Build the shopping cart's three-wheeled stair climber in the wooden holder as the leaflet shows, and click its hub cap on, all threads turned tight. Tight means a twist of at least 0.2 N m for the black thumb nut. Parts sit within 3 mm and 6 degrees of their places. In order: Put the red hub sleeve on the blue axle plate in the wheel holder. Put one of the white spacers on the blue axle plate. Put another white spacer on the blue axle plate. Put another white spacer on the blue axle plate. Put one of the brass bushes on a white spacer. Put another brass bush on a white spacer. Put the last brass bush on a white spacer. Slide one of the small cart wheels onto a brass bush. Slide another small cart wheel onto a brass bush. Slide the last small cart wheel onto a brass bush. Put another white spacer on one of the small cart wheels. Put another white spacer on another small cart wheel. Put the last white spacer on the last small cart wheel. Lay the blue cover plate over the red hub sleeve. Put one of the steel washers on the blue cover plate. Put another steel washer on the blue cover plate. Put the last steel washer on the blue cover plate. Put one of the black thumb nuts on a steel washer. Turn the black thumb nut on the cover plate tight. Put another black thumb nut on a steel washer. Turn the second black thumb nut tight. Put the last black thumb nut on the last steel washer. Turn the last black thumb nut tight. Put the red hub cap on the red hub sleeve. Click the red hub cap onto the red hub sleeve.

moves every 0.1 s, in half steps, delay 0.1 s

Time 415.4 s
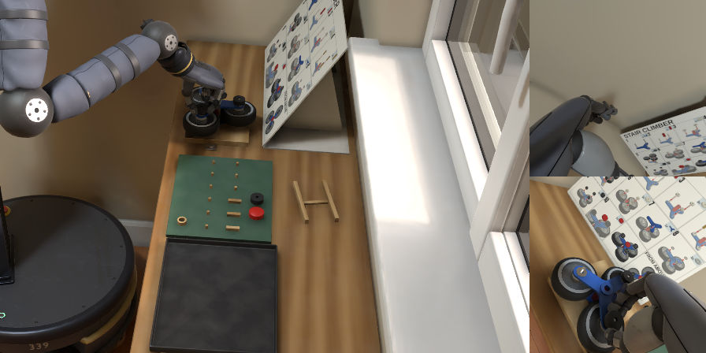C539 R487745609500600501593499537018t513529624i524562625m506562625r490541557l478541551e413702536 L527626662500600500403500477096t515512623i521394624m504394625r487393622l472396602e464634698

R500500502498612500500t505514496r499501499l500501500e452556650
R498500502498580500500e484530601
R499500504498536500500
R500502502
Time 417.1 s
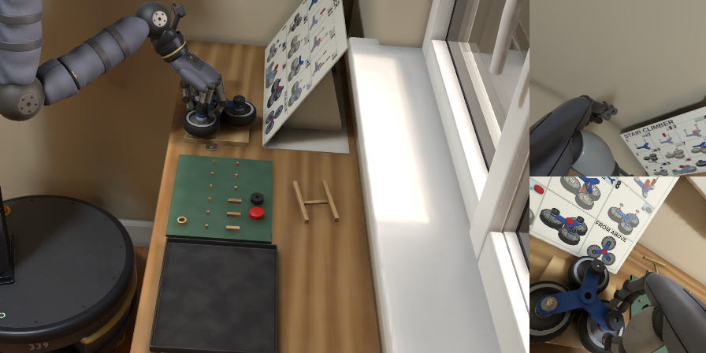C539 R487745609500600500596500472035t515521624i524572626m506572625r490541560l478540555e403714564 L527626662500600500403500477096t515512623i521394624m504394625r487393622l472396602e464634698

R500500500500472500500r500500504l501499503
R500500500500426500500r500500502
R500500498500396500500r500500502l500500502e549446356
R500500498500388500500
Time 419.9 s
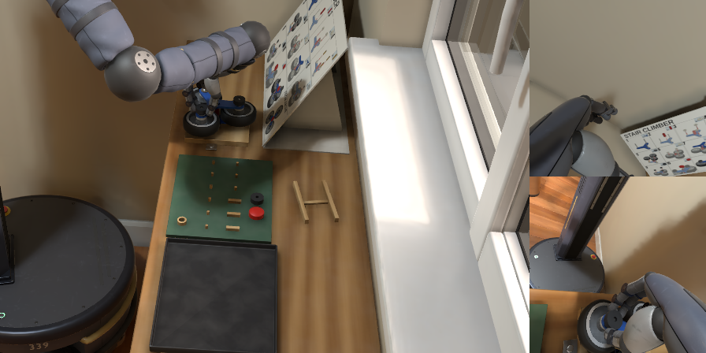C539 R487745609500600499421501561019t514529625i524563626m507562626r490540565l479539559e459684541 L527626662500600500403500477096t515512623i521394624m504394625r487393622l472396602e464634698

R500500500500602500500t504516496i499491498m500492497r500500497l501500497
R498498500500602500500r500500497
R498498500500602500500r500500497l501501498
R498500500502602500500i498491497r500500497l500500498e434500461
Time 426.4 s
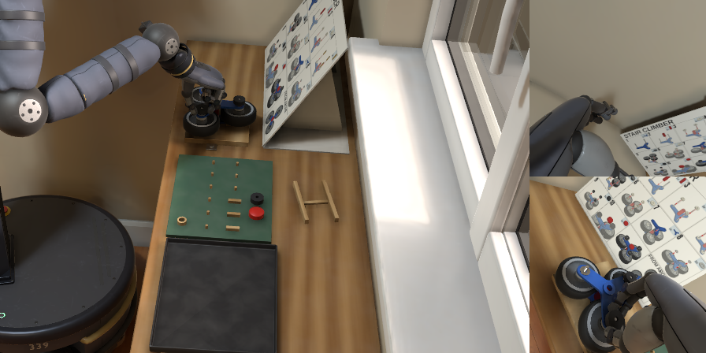C539 R487745609500600501591500542018t515530624i524563625m506563625r490542557l478541551e408706542 L527626662500600500403500477096t515512623i521394624m504394625r487393622l472396602e464634698

hold
R502500500498506500500
hold
hold
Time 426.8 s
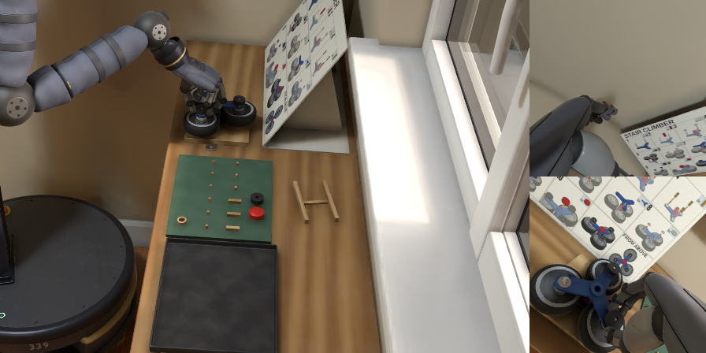C539 R487745609500600500600500509018t515530624i524563625m506563625r490542556l478542551e401712556 L527626663500600500403500477096t515512623i521394624m504394625r487393622l472396602e464634698

Rt502512497m500495498r500501500
Rt501506499i499497499m500498499
Rt500499500i500501500m500501500r500499500
Rt500499500i500502500m500502500r500499500
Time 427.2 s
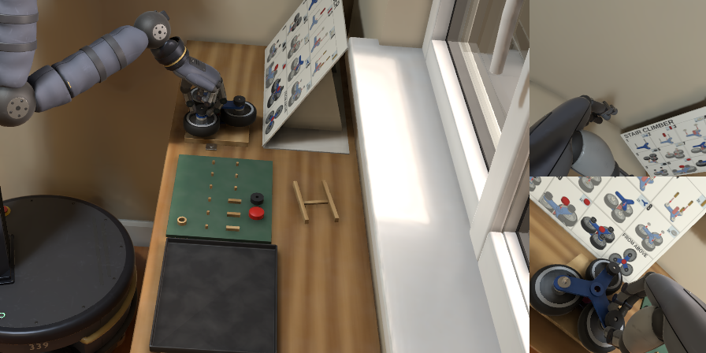C539 R487745609500600500600500509019t515529624i524563625m506563625r490543556l478542551e401712556 L527626663500600500403500477096t515512623i521394624m504394625r487393622l472396602e464634698

Rt500497500i500503500m500503500
Rt500497500i500504500m500504500
Rt500494500i500506500m500506500r500499502l500499501
R498500500t500496500i500505500r500499506l501498505
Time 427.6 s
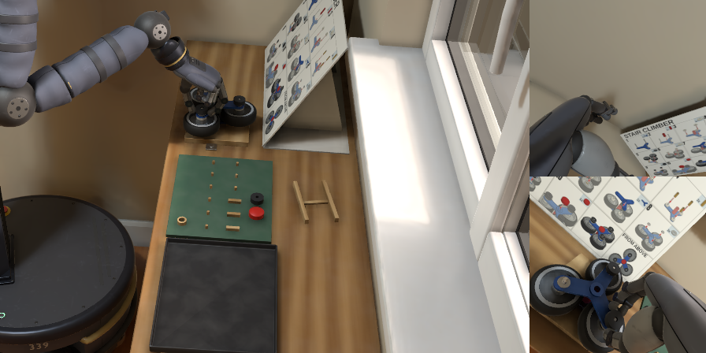C539 R487745609500600500600500509025t515526624i524567625m506567625r490542556l478542551e401712556 L527626662500600500403500477096t515512623i521394624m504394625r487393622l472396602e464634698

Rr500499505l500498504
Rl501498506
Rr500500502
R500500500500468500500m501501500r500500502l501499504
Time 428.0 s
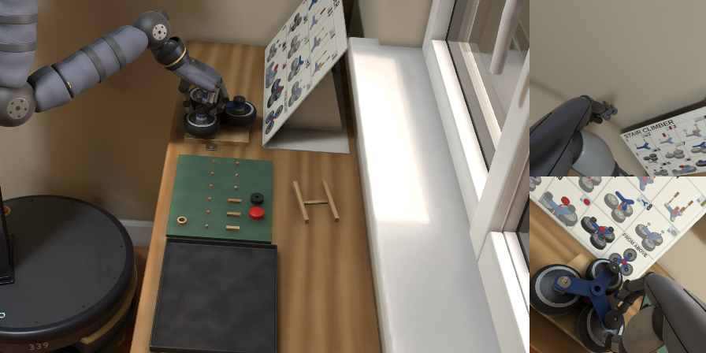C539 R487745609500600500600500509034t515522624i524571625m506571625r490541561l478540556e401712556 L527626662500600500403500477096t515512623i521394624m504394625r487393622l472396602e464634698

R500500502500424500500r500500502
R502500500500396500500r500500502l500500501
R502500498502388500500r500500502
R501498496502388500500r500500502
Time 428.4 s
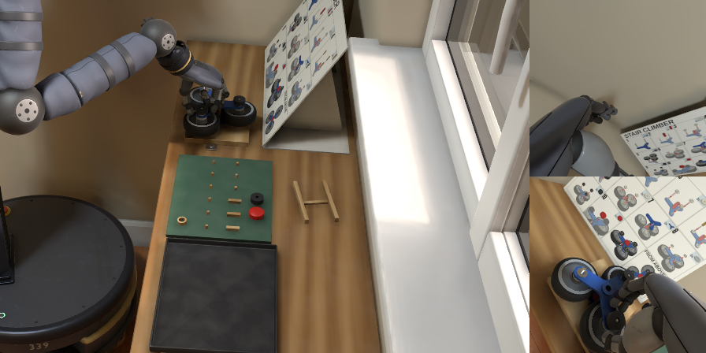C539 R486745609500600500585500552034t515522624i524571625m507572625r490541564l479539559e411704539 L527626663500600500403500477096t515512623i521394624m504394625r487393622l472396602e464634698

R499498496502392502500e605422441
R500498498500394502500
R500498500502394500500
R502498500502392500500
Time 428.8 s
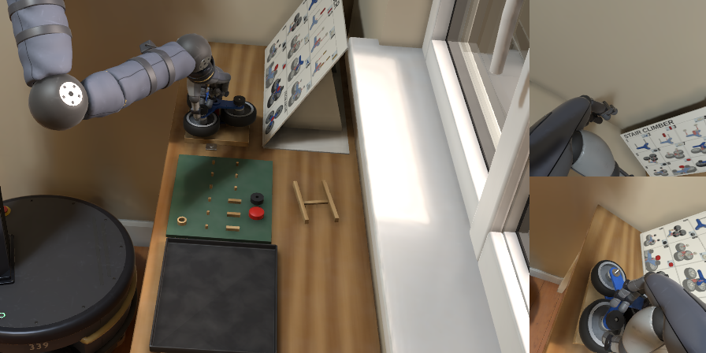C539 R486745609500600499522501598034t515522624i524571625m507572625r490541566l478539559e433689526 L527626662500600500403500477096t515512623i521394624m504394625r487393622l472396602e464634698

R502498500502390502500
R500496500502412502500
R500496502500456502500
hold
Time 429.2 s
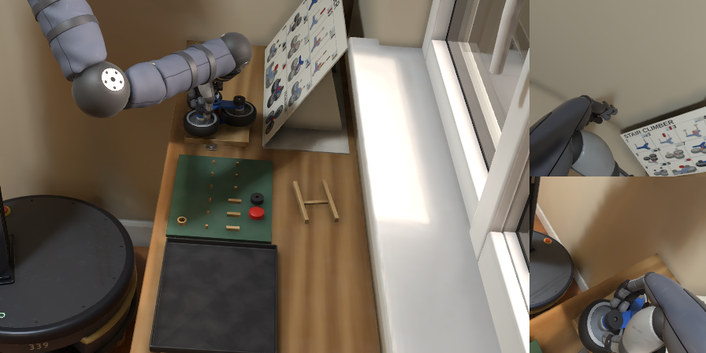C539 R487745609500600500451500587034t515522624i524571625m507572625r490541566l478539559e448687533 L528626662500600500403500477096t515512623i521394624m504394625r487393622l472396602e464634698

hold
hold
hold
R500502500500468500500t500504500i500496500m500496500
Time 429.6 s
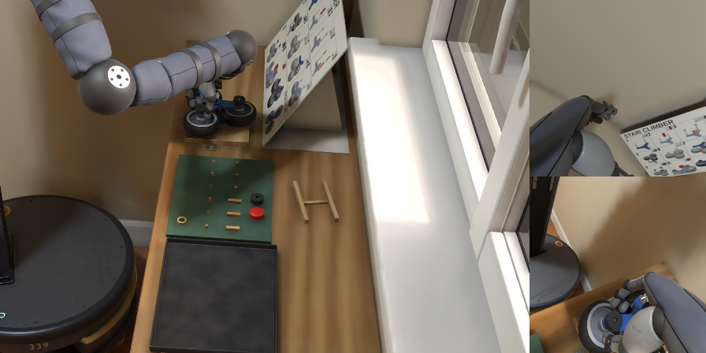C539 R487745609499600500447500585034t515522624i524571625m507572625r490541566l478539559e449687535 L527626662500600500403500477096t515512623i521394624m504394625r487393622l472396602e464634698

R500502500502438500500t500505500
R502498502502426500500i500495500m500496500
R502498500500426500500t500504500i500495500m500496500
R502500500500424498500t500504500i500495500m500496500
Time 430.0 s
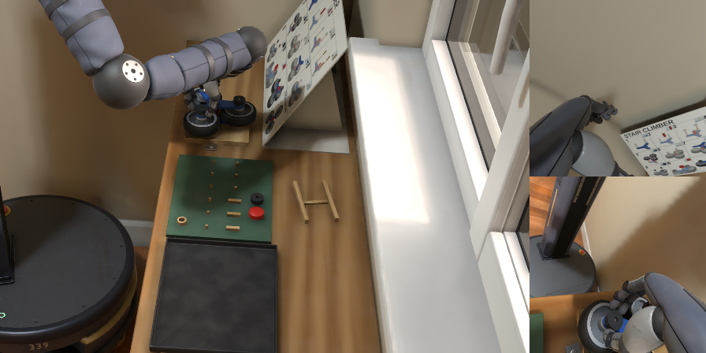C539 R487745609500600501420499560026t515526624i524567625m507568625r490541566l478539559e456687541 L527626662500600500403500477096t515512623i521394624m504394625r487393622l472396602e464634698

R500500500500438498500t500504500i500495500m500496500
R500500500498500500500t500499500i499500500m500495500
R500500500498568500500t500501500i499499500m499500500
R500500498500604500500t500507498i499496499m499498499r500500499
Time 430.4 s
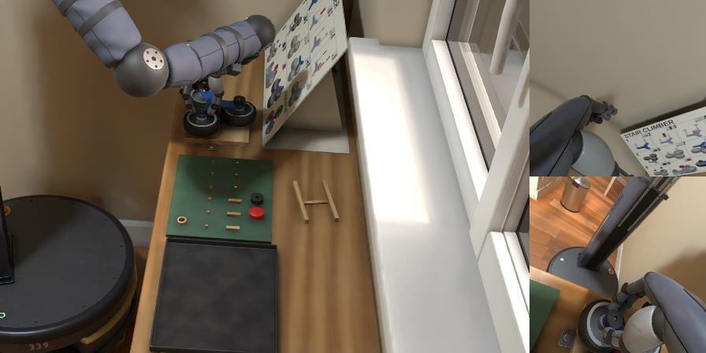C539 R487745609500600500405500531021t515528625i524564626m507564625r490541566l478539559e461687547 L527626663500600500403500477096t515512623i521394624m504394625r487393622l472396602e464634698

R500500498502610500500t501513497i499493498m499496498r500500497l501501498
R500500500502610500500t501515496i499492498m500493497
R500500500500610500500t502513496r500500497l501501497
R500500502500608498500t502513496i499492497m500492497r500500497
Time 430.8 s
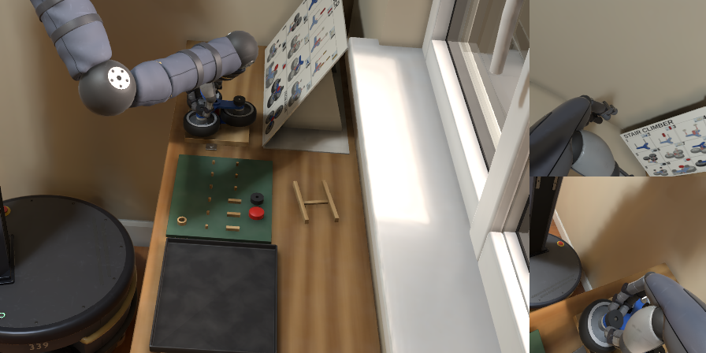C539 R487745609500600500454500589019t514530624i524563626m506565625r490541563l479539558e447688533 L527626662500600500403500477096t515512623i521394624m504394625r487393622l472396602e464634698

R500500500500604498500l500500498
R500500502502604500500i498492498m500493498r500500497l500500498e414530488
R500500502502604500500l500500498e398558520
R500500502500606500500
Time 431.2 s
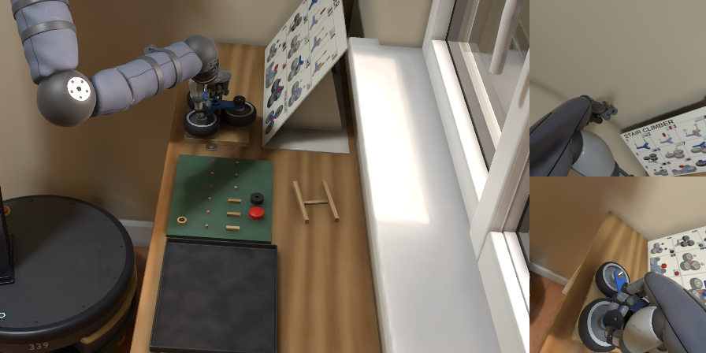C539 R487745609500600500529500596018t515530624i524562625m506564625r490541560l479540555e431689525 L527626662500600500403500477096t515512623i521394624m504394625r487393622l472396602e464634698

R500502502498608500500t503514496i499493498r500501497l500501498e392582583
R502502502498610500500
R502502500498608500500
R500500500498576500500r500501499l500501498
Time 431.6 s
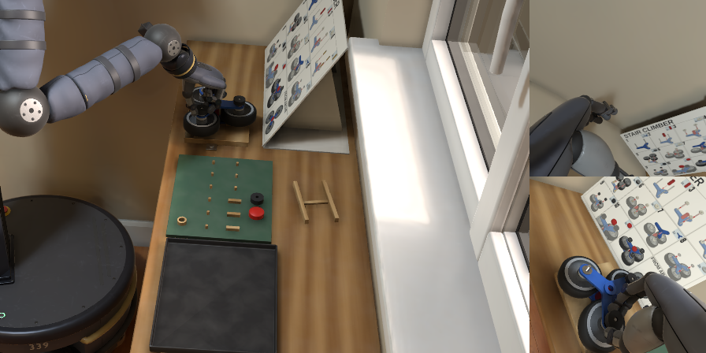C539 R487745609500600501588500547018t514529624i524562625m506563625r490541557l478541552e409705541 L527626662500600500403500477096t515512623i521394624m504394625r487393622l472396602e464634698

R500500500498532500500
R502502500498506500500
hold
R500500500t503513497i499495498m500495498r500501499
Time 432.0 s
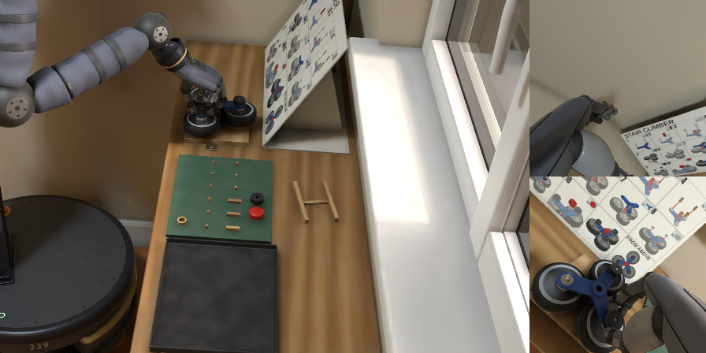C539 R487745609500600500599500515018t514529624i524562625m506563625r490542556l478542551e401711554 L527626663500600500403500477096t515512623i521394624m504394625r487393622l472396602e464634698

Rt501505499i499498499m500498499
Rt500499500i500501500m500501500r500499500
Rt500498500i500502500m500502500r500499501
Rt500497500i500503500m500503500
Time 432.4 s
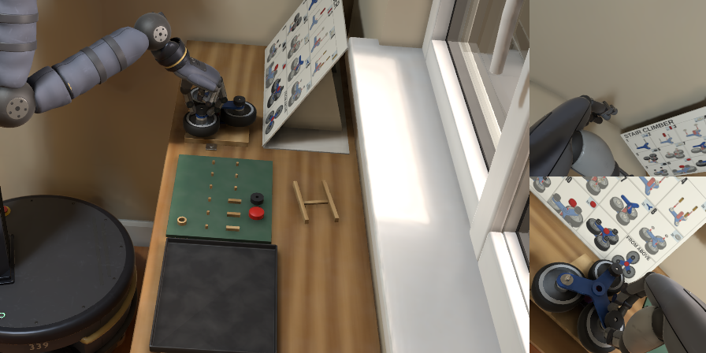C539 R487745609500600500599500515020t514528624i524563625m506564625r490543556l478542550e401711554 L527626663500600500403500477096t515512623i521394624m504394625r487393622l472396602e464634698

Rt500497500i500504500m500504500
Rt500494500i500508500m500506500r500500503l501498502
Rt501496500r500499503l501498505
Ri499504500r500497504l500499504
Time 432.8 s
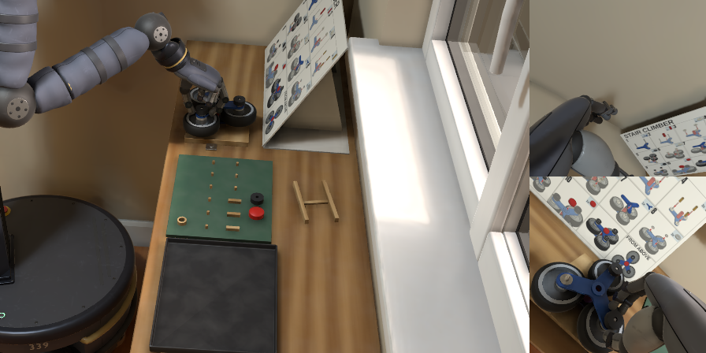C539 R487745609500600500599500515029t514524624i524568625m506569625r490542557l478541551e401711554 L527626662500600500403500477096t515512623i521394624m504394625r487393622l472396602e464634698

Rr500499506l500499506
R500500500500498500500
R500500500500464500500
R500500502500420500500r500500502l500500502
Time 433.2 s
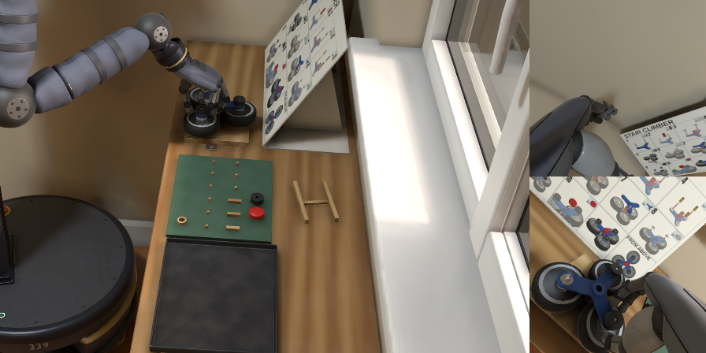C539 R487745609500600500599500516035t515522624i523572625m506572625r491540564l479539558e401711554 L527626662500600500403500477096t515512623i521394624m504394625r487393622l472396602e464634698

R500500500500394500500
R500500498502388502500
R499500496502390502500
R500500498500394502500e599432456
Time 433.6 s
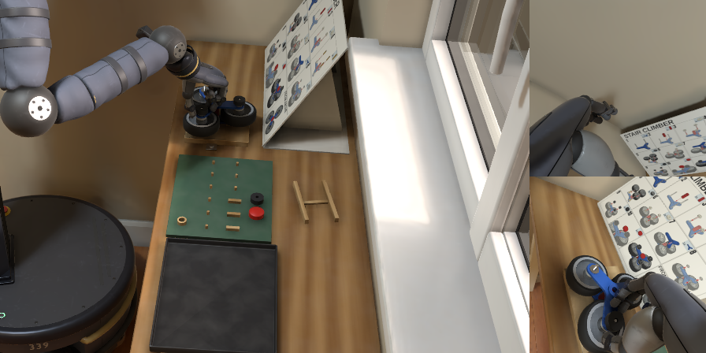C539 R487745609501600499566500575035t515521624i523572625m506572625r491540566l478539560e419698531 L527626662500600500403500477096t515512623i521394624m504394625r487393622l472396602e464634698

R500500498500394502500
R500500500502390502500
R500500500502388502500e576498542
R500500500502388502500
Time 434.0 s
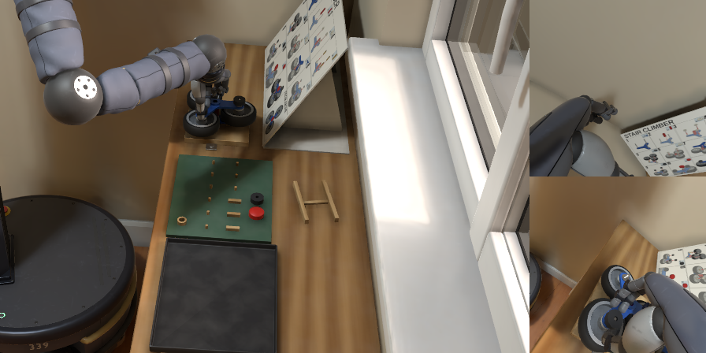C539 R487746609501600499494501600035t515521624i523572625m506571625r491540566l478539560e439687527 L527626663500600500403500477096t515512623i521394624m504394625r487393622l472396602e464634698

R498498502500388502500
R498498502500388500500
R500498502500388500500
R500500500498390500500
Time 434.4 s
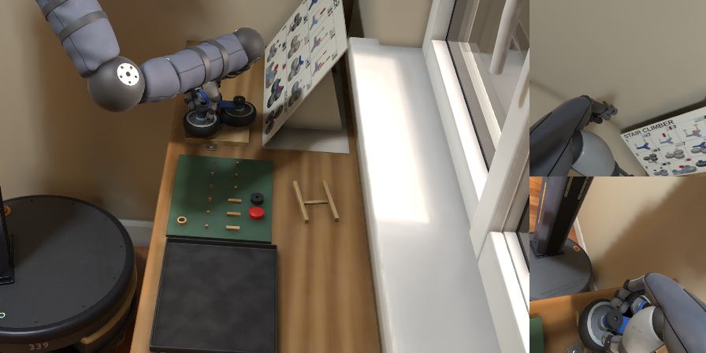C539 R487745609501600501423500564035t515521624i523572625m506571625r491540566l478539560e454688540 L527626662500600500403500477096t515512623i521394624m504394625r487393622l472396602e464634698

R500498500498390500500e569470561
R500498502498390500500e576444550
R502498500498422500500e557448535
R500500498498466502500
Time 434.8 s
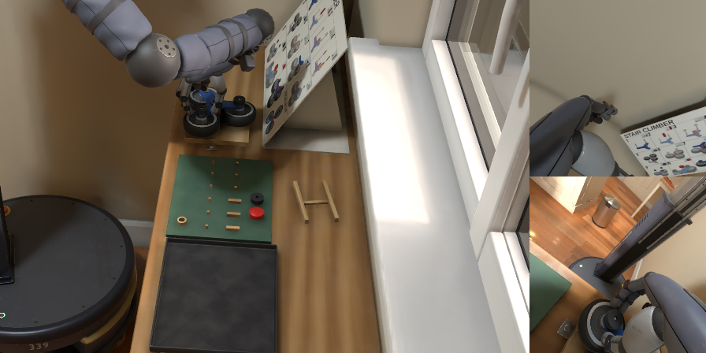C539 R487745609500600501401500488035t515521624i523572625m506571625r491540566l478539560e469681553 L527626662500600500403500477096t515512623i521394624m504394625r487393622l472396602e464634698

hold
R498500498500500500500
hold
Rt500502500i500499500m500499500
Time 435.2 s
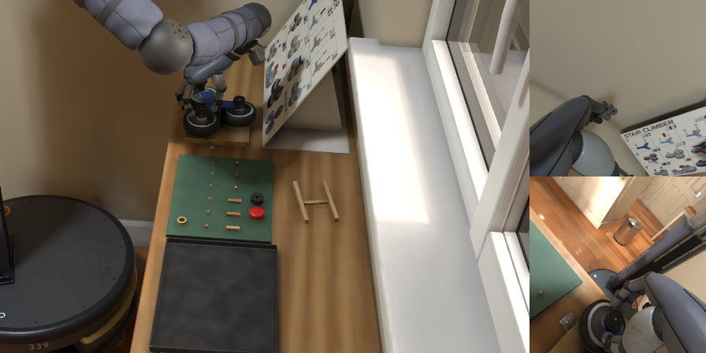C539 R487745609499600500404499473035t515521624i523572625m506571625r491540566l478539560e472678555 L527626662500600500403500477096t515512623i521394624m504394625r487393622l472396602e464634698

Rt500505500i500495500m500495500
R498498502500500498500
R498498502t500504500i500495500m500495500
Rt500504500i500495500m500495500
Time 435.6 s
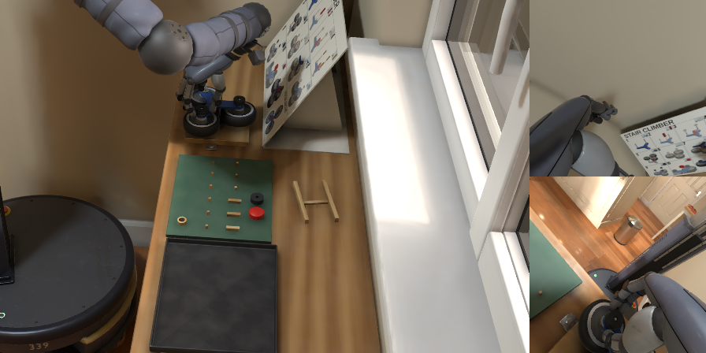C539 R487745609500600500404500473027t515525624i523568625m506568625r491540566l478539560e472678555 L527626663500600500403500477096t515512623i521394624m504394625r487393622l472396602e464634698

Rt500504500i500495500m500495500
Rt500504500i500495500m500499500
Rt500506498i500497499m500497498l501500499
Rt501517494i499492497m499491496r499500498l501500497
R500502500t502524492i498489496m499488495r500500497
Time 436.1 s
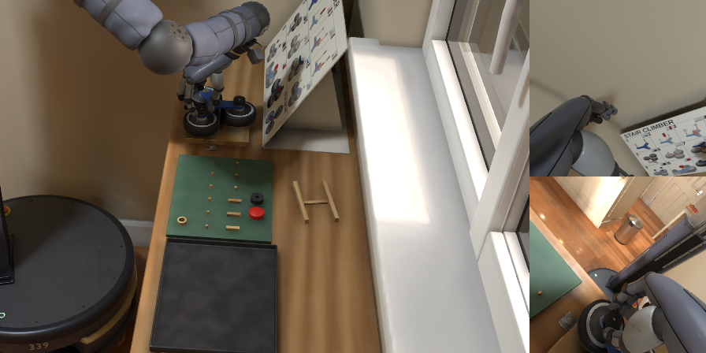C539 R487745609500600500404500473020t515528625i524564626m506564625r491540566l479539560e472678555 L527626662500600500403500477096t515512623i521394624m504394625r487393622l472396602e464634698

Rt501519494i498491497m499490496r500500497l501500497
Ri498490497r500500497l501500497
R500500500t501519494r500500497
R500500500500502500500r500500497l500500498
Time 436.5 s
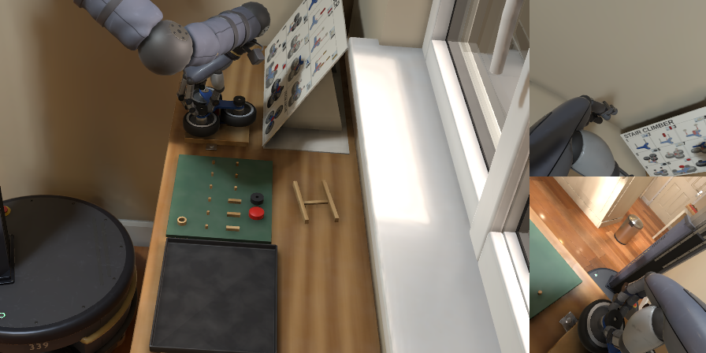C539 R487745609500600500404500473018t515530624i523563625m505563625r490540562l479539556e472678555 L527626662500600500403500477096t515512623i521394624m504394625r487393622l472396602e464634698

R500500500500534500500r500500497l500500498
R500500500500576500500
R500500500500572500500t503520493i499489496m500490496r500501498l500501498
R500500500500534500500
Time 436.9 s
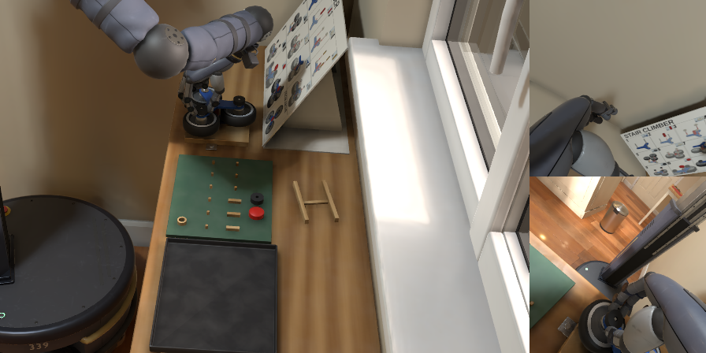C539 R487745609500600500400500499017t514530624i523563625m505563625r491540559l479539553e469679551 L527626663500600500403500477096t515512623i521394624m504394625r487393622l472396602e464634698

Rt505522493m500489496
Rt506523491i497489496m500488495r499501499l500501499
R500500502500502500500t506527489i497487495m500486494
R500500502502530500500i497486495r499501499l500501499
